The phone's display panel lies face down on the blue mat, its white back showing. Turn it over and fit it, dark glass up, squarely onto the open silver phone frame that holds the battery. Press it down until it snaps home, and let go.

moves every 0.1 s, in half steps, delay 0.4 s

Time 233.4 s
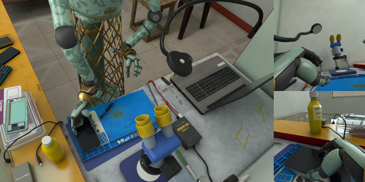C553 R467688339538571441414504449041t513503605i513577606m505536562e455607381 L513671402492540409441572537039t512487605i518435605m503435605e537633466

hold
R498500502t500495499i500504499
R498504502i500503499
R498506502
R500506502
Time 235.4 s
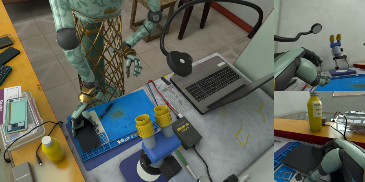C553 R467691339538571441414504449056t513493604i513586605m505536562e455609383 L513671402492540409441572537039t512487605i518435605m503435605e537633466

Rt500515502i500485501
Rt500514502i500486501m500500497
Rm500500497
Rt499514502
R500498502500504500500m500500497
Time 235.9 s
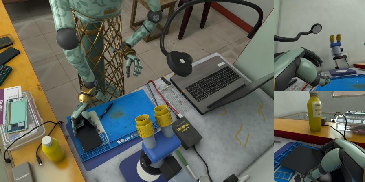C553 R467690339538571441414504449051t513495605i513580606m505537560e455609382 L513671402492540409441572537039t512487605i518435605m503435605e537633466

hold
R500498502500504500500
R500500502m500500498
hold
hold
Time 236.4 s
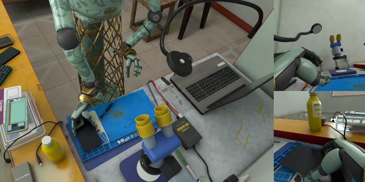C553 R467690339537571440413504451050t513495605i512580606m505537556e455609383 L513671402492540409441572537039t512487605i518435605m503435605e537633466

Rm500501499
R500500502498502500500
hold
Rt500510502i501491501
Rt500503501i500497501
Rt500499500i500501500
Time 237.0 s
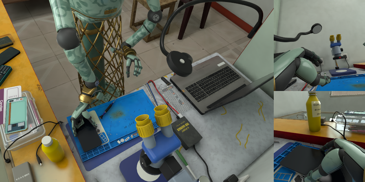C553 R467691339536571440412504452051t513495605i512580606m505537553e456610383 L513671402492540409441572537039t512487605i518435605m503435605e537633466

Rt500498500i500502500
Rt500498499i500502499
Rt500498499i500502499
Ri500502500
Ri500503500m500499503
Ri500503499m500499506
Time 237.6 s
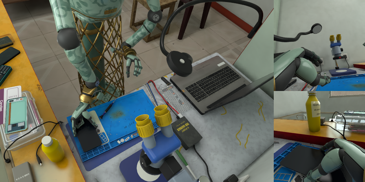C553 R467691339536571439412504452055t513493604i513583606m505538553e456610383 L513671402492540409441572537039t512487605i518435605m503435605e537633466

Rm500499506
Rm500500505
Ri500503499m500500503
Rm500500502
hold
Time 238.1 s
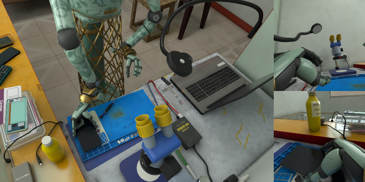C553 R467691339536571439412504452057t513491603i513585605m505536557e456610383 L513671402492540409441572537039t512487605i518435605m503435605e537633466

hold
Rm500500501
hold
hold
hold
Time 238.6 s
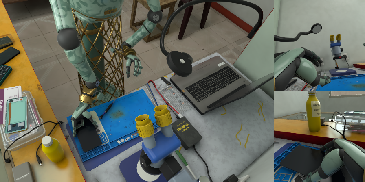C553 R467691339536571439412504452057t513491603i513586605m505536562e456610383 L513671402492540409441572537039t512487605i518435605m503435605e537633466

hold
R501496504
R500492502
R498490502
R498488502500498500500
R498486502i500501500
R500488502
R500492502
hold
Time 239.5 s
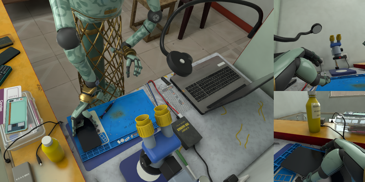C553 R467689339536571440412504452057t513491603i513586605m505536562e455608382 L513671402492540409441572537039t512487605i518435605m503435605e537633466

hold
Rt500504501i500497501
hold
Rt500507501i500495501
Rt500506500i500496500
Ri500497500
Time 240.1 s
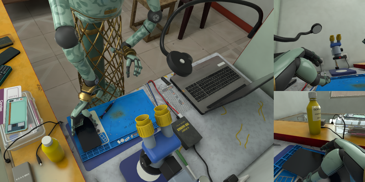C553 R467687338537571440413504451057t513492604i513586605m505536562e455606381 L513671402492540409441572537039t512487605i518435605m503435605e537633466

Rt500502500i500499500
Rt500507501i500494501m500500499
Rt500504500i500496500m500501500
R501500504
Ri500499499m500500501
Rt500502500
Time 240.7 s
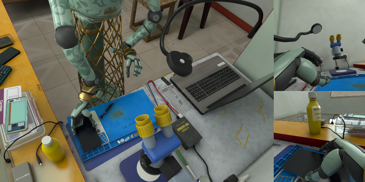C553 R467687338537571440413504451046t513500604i513580606m505536562e455606381 L513671402492540409441572537039t512487605i518435605m503435605e537633466

Rt500508500i500494500m500500499
Rt500502500i500498500m500500499
Rt500506500i500493500m500500499
Rt499500500i500499500m500500501
Rt500506500i500494500m500500499
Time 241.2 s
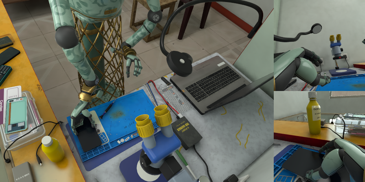C553 R467688339537571440413504451037t513506604i513574605m505537563e455607381 L513671402492540409441572537039t512487605i518435605m503435605e537633466

Rt500499500i500501500m500500501
Ri500501500
Rm500500501
hold
hold
R498504502498500502500
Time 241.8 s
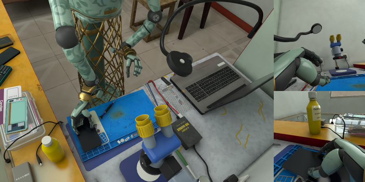C553 R467688339537571440413504451031t513510604i513570605m505537563e455607381 L513671402492540409441572537039t512487605i518435605m503435605e537633466

R500508502
R501512504
R501516504
R501520504t497499500
R500524502t495499500
R502524500t493499500
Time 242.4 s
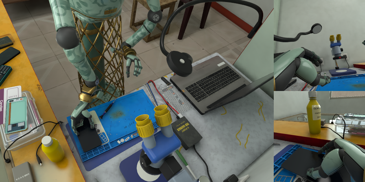C553 R467689338536570439413502451032t515509605i514570606m505537563e456608382 L513671402492540409441572537039t512487605i518435605m503435605e537633466

Rt492499500i496499500
Rt490498500
R500522498t489498500i495498500
Rt488498499i494498499
R502520500t487498499
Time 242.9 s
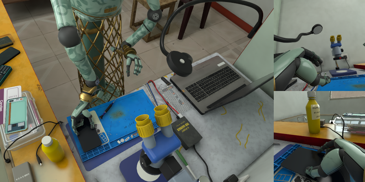C553 R467689339536569437413501451032t518510604i516571606m505537563e456611384 L513671403492539408441572537039t512487605i518435605m503435605e536633465

R502512500t486498499i494498499
R500504500t486495499i494501500
R499500504t486494499
R497498510t487493499i496503500
R497496510t489490499i497507500
Rt491492498
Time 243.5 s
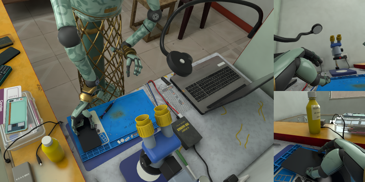C553 R467689338536570438413502451032t515509604i513571605m505537563e456609382 L513671403492540409441572537039t512487605i518435605m503435605e536633465

R497498506t494490498i501507500
Rt500489498i503507500
Rt502490499
Rt505493498i502505499
Rt507500501i501503499
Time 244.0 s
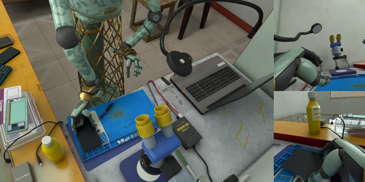C553 R467688339536571439413503451045t505499604i510577606m505537563e455607381 L513671402492540409441572537039t512487605i518435605m503435605e537633466

R500502502t506503502i500503499
R500508502t504503502
R501512504
R501512504
R501510504
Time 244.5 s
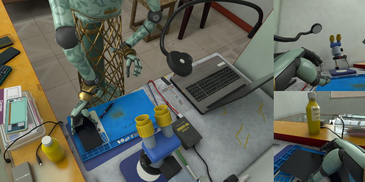C553 R466688339536571439413503451060t510488602i513586605m505537563e455607381 L513671402492540409441572537039t512487605i518435605m503435605e537633466

R501508504
Rt500501500
hold
Rt500502501i500493501
Rt500502501i500492501
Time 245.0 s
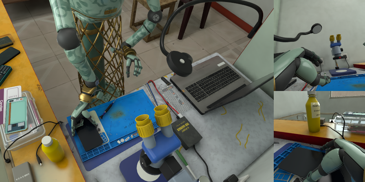C553 R467691339536571439413503451059t513490603i513587604m505537563e456610383 L513671402492540409441572537039t512487605i518435605m503435605e537633466

Ri500493501
Ri500495500
R498498502i500498500
Rt499506502i500496501m500500499
Rt500512503i501491501m500500497
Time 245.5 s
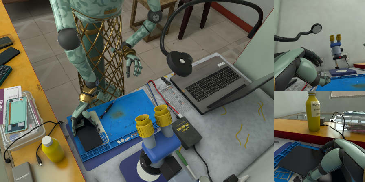C553 R467691339536571439413503451055t513491604i513580605m505537563e456610383 L513671402492540409441572537039t512487605i518435605m503435605e537633466

Rt500516503i501486501
Rm500500497
R500496502i500486500m500500497
R500494500
R500490500m500500497
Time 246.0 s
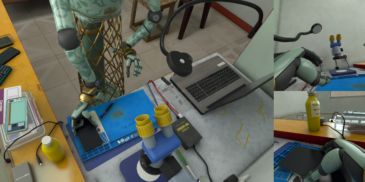C553 R467691339536571439413503451052t514493604i513578606m505537560e456610383 L513671402492540409441572537039t512487605i518435605m503435605e537633466

R499488504
hold
R501496504t499515502i501486500m500500498
Rt499514501i501488500m500500498
Rm500500498
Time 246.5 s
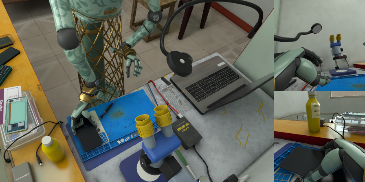C553 R466689339536571439413503451049t513494605i512576606m505537556e455608382 L513671402492540409441572537039t512487605i518435605m503435605e537633466

Ri501488499m500501498
hold
R498502502502500498500
R498504500507500489500
R496506501508500485500
R496506501506500487500
